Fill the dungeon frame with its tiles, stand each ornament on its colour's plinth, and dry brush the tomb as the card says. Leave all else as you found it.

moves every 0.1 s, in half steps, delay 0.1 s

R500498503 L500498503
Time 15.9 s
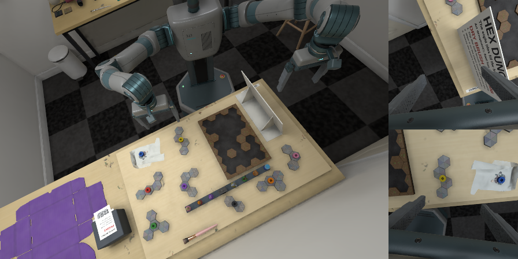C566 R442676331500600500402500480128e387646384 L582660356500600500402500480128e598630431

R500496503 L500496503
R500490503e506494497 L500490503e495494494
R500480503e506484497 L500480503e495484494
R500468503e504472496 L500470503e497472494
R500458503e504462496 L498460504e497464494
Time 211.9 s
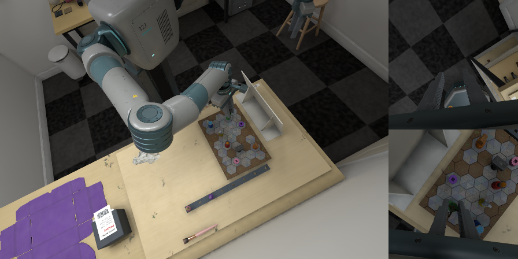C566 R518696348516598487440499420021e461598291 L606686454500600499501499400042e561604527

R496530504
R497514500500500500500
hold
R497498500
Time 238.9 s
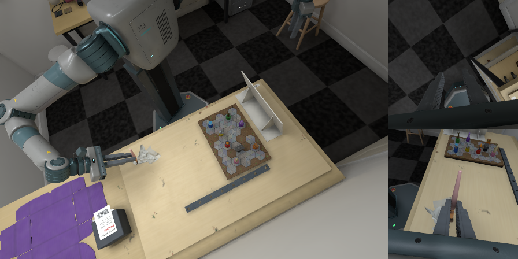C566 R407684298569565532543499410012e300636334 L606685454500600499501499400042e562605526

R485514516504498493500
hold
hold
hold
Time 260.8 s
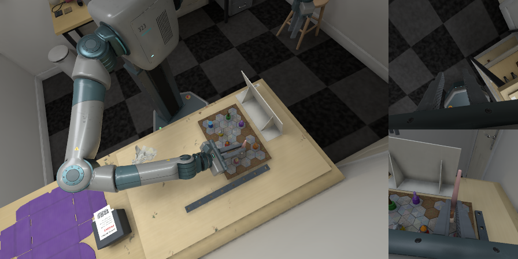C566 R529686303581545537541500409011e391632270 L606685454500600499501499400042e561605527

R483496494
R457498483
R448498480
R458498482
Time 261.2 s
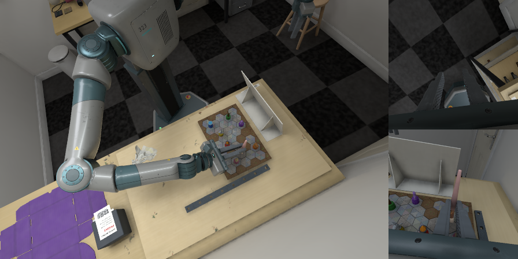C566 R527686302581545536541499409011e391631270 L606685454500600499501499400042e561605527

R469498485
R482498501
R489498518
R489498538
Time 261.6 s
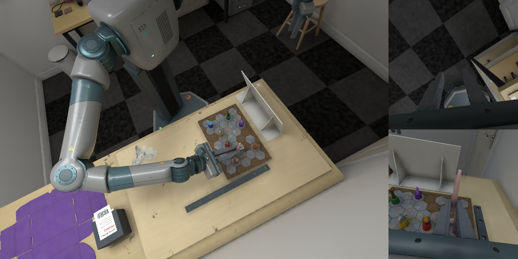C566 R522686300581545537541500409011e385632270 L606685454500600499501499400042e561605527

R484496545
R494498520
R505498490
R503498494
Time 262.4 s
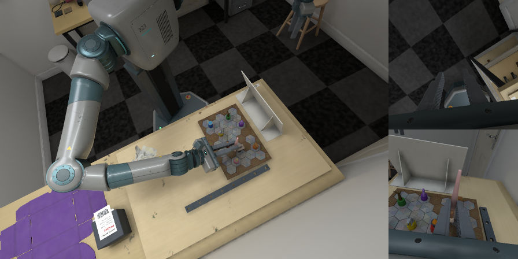C566 R520686305581545536541499409011e385629270 L606685454500600499501499400042e561605527

R494498514
R494498508
R503496489
R500498494
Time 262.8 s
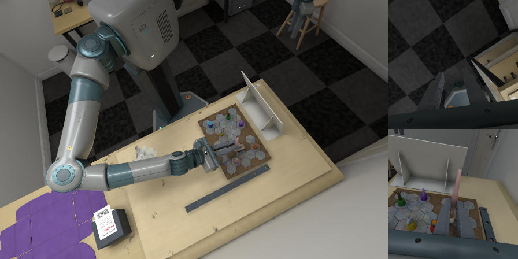C566 R521686305581545536541499409011e385629270 L606685454500600499501499400042e561605527

R489500518
R479500536
R478494535e492490500
R485482522e493486498
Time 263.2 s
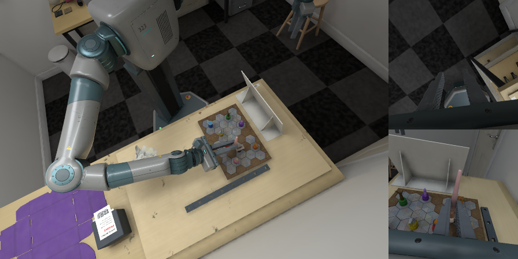C566 R519686307581545536541500409011e385628270 L606685454500600499501499400042e561605527

R493472510e499486499
R506468500
R511474498
R511484498
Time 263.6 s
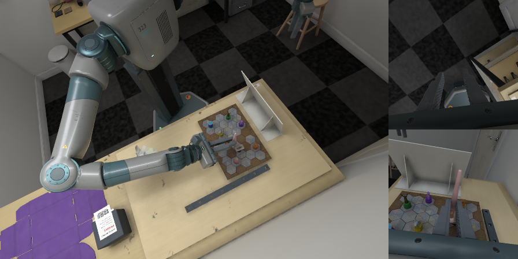C566 R519682309581545536541499409011e384625269 L606685454500600499501499400042e561605527

hold
R500496500
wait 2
R506502497
R514506495
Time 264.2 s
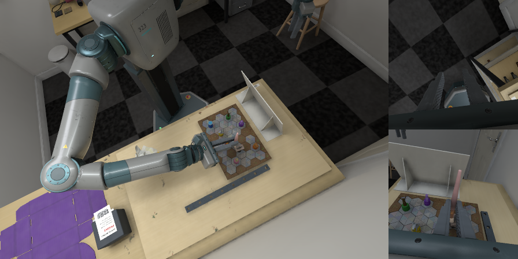C566 R520681308581545537541500409011e385625269 L606685454500600499501499400042e561605527

R513512493
R509514495
R510510488
R515504481
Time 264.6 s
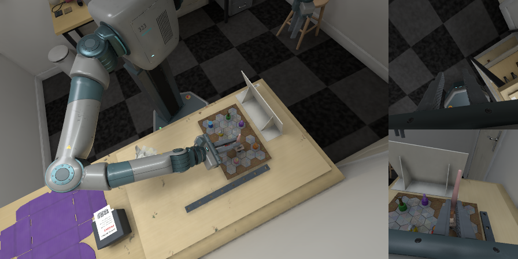C566 R522683307581545537541500409011e387627269 L606685454500600499501499400042e561605527

R510500493
R504500513
R505500509
R511500498
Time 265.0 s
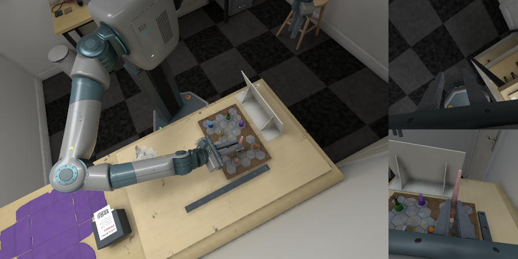C566 R524683306581545536541500409011e389628269 L606685454500600499501499400042e561605527

R510500502
R504500516
R507500510
R511500498
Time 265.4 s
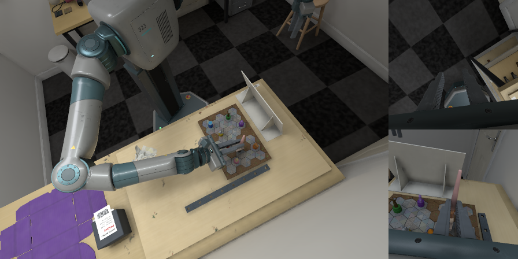C566 R526683307581545536541500409011e391628269 L606685454500600499501499400042e561605527

R510500502
R504500513
R498500507
R499500493
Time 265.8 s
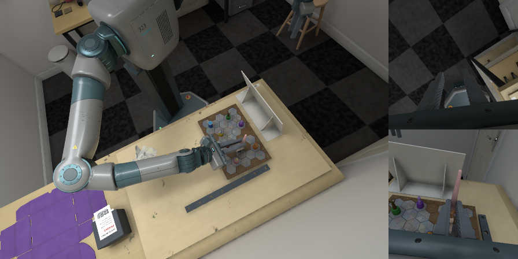C566 R528683307581545536541499409011e393627269 L606685454500600499501499400042e561605527

R492500494
R483500505
R484500501
R491500487
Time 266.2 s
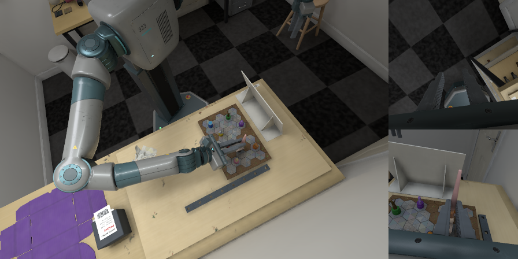C566 R527683307581545537541500409011e392628269 L606685454500600499501499400042e561605527

R489500491501500501500
R484500504
R484500501
R491500487
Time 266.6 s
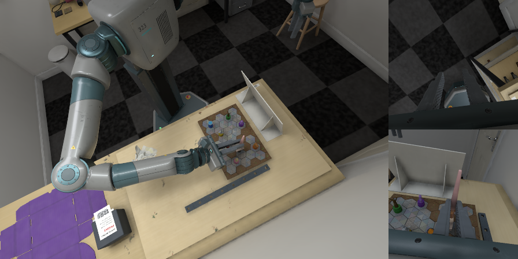C566 R525683306582545537541500409011e390628269 L606685454500600499501499400042e561605527

R489500491
R484500504
R491500503
R504500493
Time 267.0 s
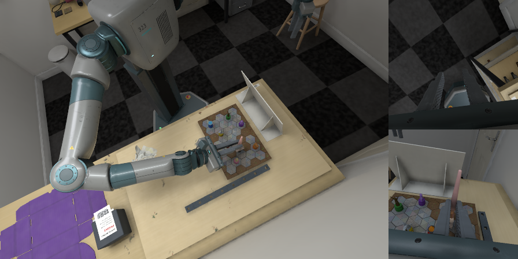C566 R524683306582545537541500409011e388629270 L606685454500600499501499400042e561605527

R507500502
R504500516
R507500510
R513500496
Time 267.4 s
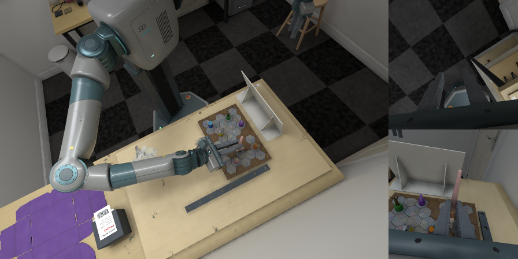C566 R524683306581545537541500409011e389628269 L606685454500600499501499400042e561605527

R510500502
R505500514
R507500510
R513500499
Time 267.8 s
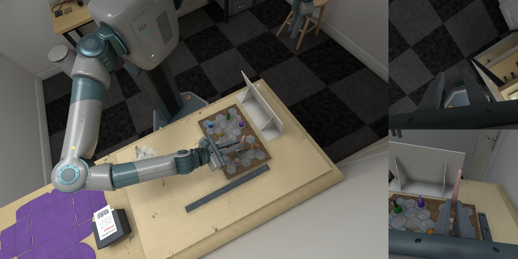C566 R526683307582545537541500409011e391628269 L606685454500600499501499400042e561605527

R510500502
R502500514
R498498507
R499500493
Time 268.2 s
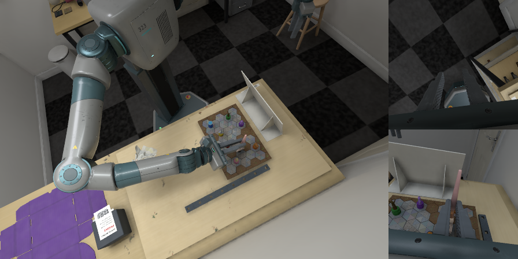C566 R528683307581545537541500409011e393627269 L606685454500600499501499400042e561605527

R493498493
R486500505
R484498501
R492500486
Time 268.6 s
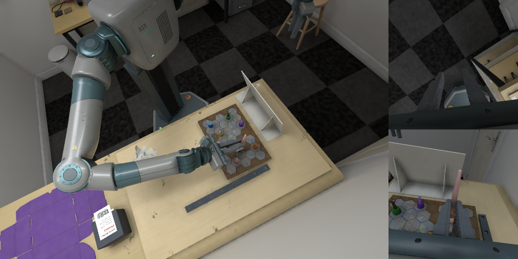C566 R527683307582545537541500409011e392628269 L606685454500600499501499400042e561605527

R499500479
hold
hold
hold
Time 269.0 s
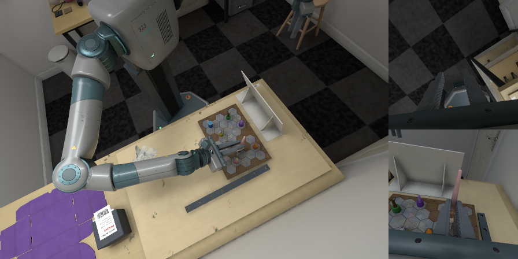C566 R526683305581545537541501409011e391629269 L606685454500600499501499400042e561605527

hold
R487500512
R481498521
R483500508
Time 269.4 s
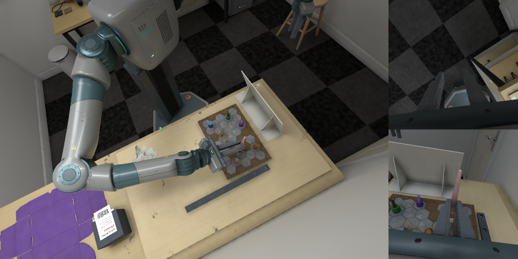C566 R526683305581545537541500409011e390629269 L606685454500600499501499400042e561605527

R490500490
R490500493
R484500507
R493500504
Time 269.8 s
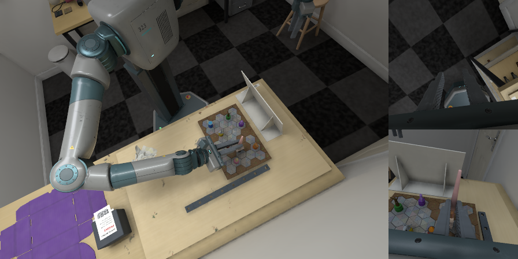C566 R524683305581545537541500409011e389629270 L606685454500600499501499400042e561605527

R503500492
R507500499
R504500513
R507500510
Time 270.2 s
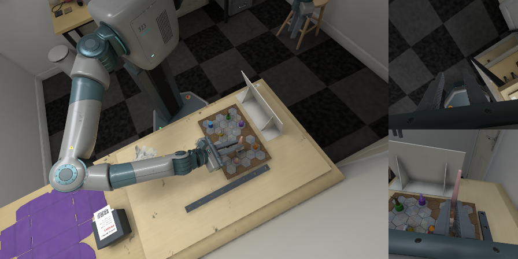C566 R524683305581545537541500409011e388629270 L606685454500600499501499400042e561605527

R513500499
R511498503
R504498516e513498499
R507500510
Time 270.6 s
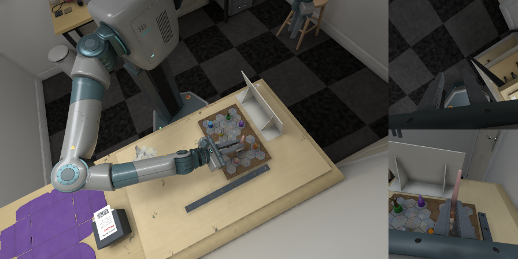C566 R526683306581545537541500409011e390628269 L606685454500600499501499400042e561605527

R511500498
R510498502
R502498514
R500498508
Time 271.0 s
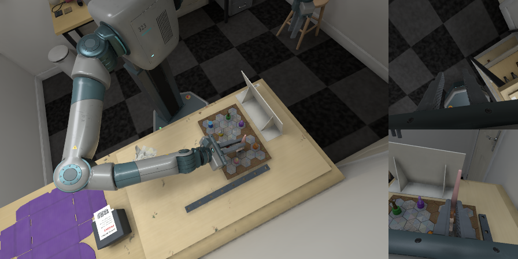C566 R527683307581545537541500409011e392629269 L606685454500600499501499400042e561605527

R500498492
R493498493
R484500504
R486498502
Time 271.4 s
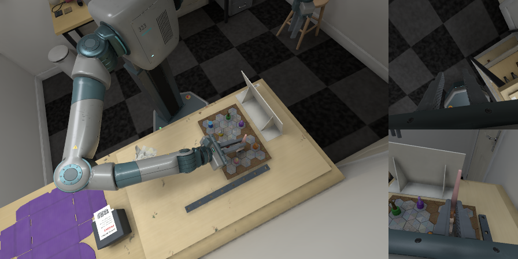C566 R528683307581545537541500409011e392628269 L606685454500600499501499400042e561605527

R491498487
R489500491
R483500505
R486500502
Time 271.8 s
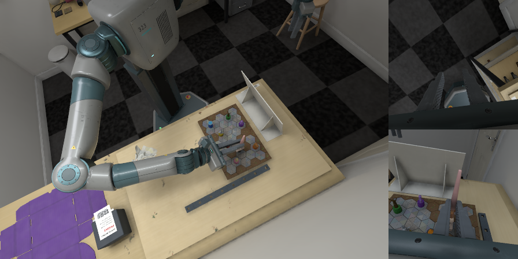C566 R526683306581545537541500409011e390629269 L606685454500600499501499400042e561605527

R492498488
R490500493
R486500505
R493500504
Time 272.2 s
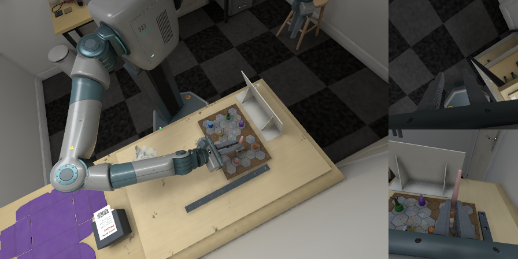C566 R524683305581545537541500409011e388629270 L606685454500600499501499400042e561605527

R504500493
R506500500
R502500514
R502498517
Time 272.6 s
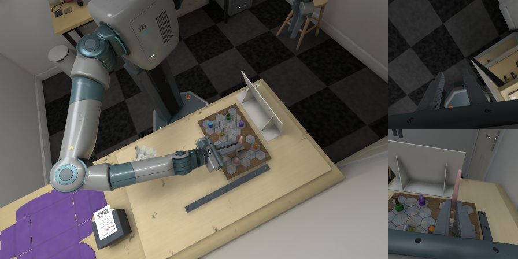C566 R524683305581545537541500409011e388629270 L606685454500600499501499400042e561605527

R508500509
R508500500
hold
R499490499
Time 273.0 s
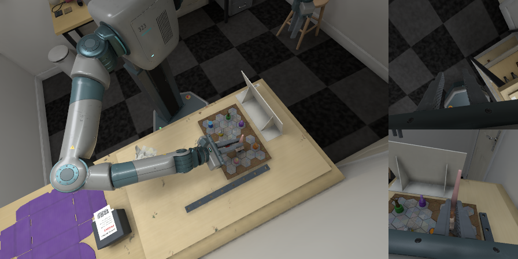C566 R525683307581545537541500409011e390628269 L606685454500600499501499400042e561605527

R493482501499500501500
R481476509497500506500
R468478519494500508500
R463484521495500510500
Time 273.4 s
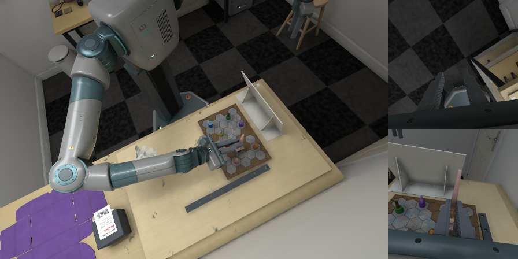C566 R525682307581546536541500409011e390625269 L606685454500600499501499400042e561605527

R468490519497500508500
R480496511
hold
hold
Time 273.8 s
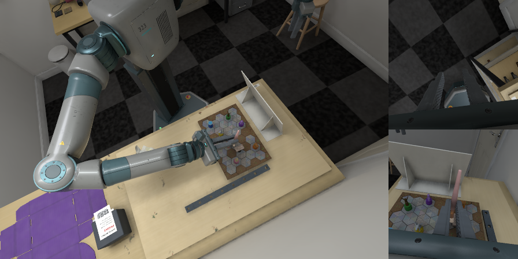C566 R520680310579551535541500409011e389616268 L606685454500600499501499400042e561605527

hold
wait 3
R497498503
hold
R496496504
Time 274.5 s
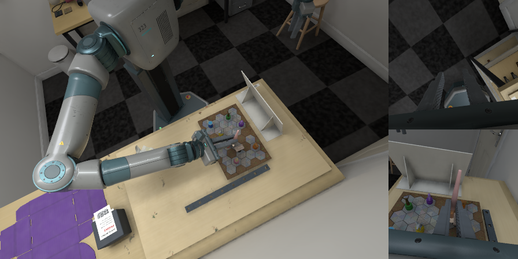C566 R519680310578551535541500409011e388616268 L606685454500600499501499400042e561605527

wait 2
R499498501
hold
R499496501
R499478501
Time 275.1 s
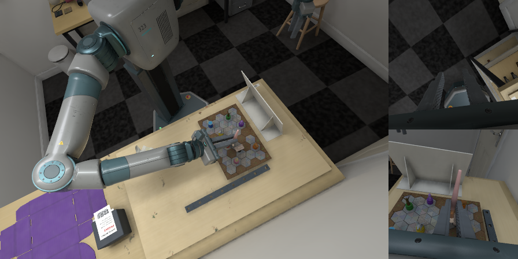C566 R519680310578551535541500409011e388616268 L606685454500600499501499400042e561605527

R496454501
R494430497497500503500
R491422487496500507500
R481446463491500517500
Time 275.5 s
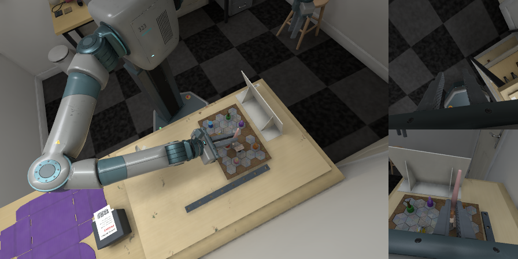C566 R519674310578551535541500409011e387613268 L606685454500600499501499400042e561605527

R470482435488500528500
R459518410482500539500
R453534394479500545500
R447544388477500549500
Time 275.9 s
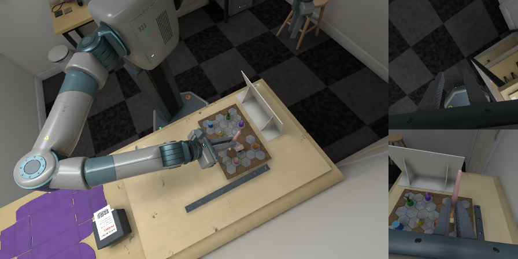C566 R515669301571563531541500409011e385607269 L606685454500600499501499400042e561605527

R444546385477500549500
R443548384476500550500
R443546384476500550500
R442546382476500550500
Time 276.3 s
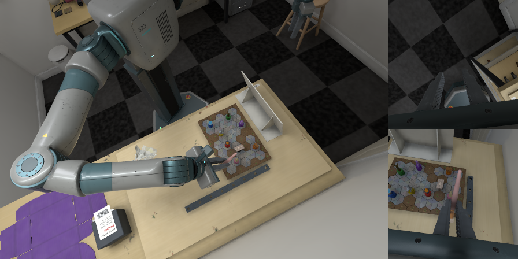C566 R507676282550584523542500409011e389603269 L606685454500600499501499400042e561605527

R443544384476500550500
R442544382474500552500e581480504
R442542382474500552500e586482507
R442540382473500550500e593488509
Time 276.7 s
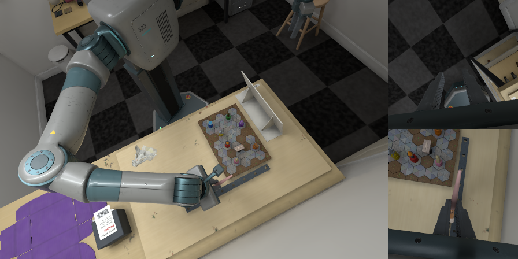C566 R497684262524596511542500409011e399599269 L606685454500600499501499400042e561605527

R443538381474500549500e596498512
R443536381474498549500
R442536382476498550500
R446534392477498546500
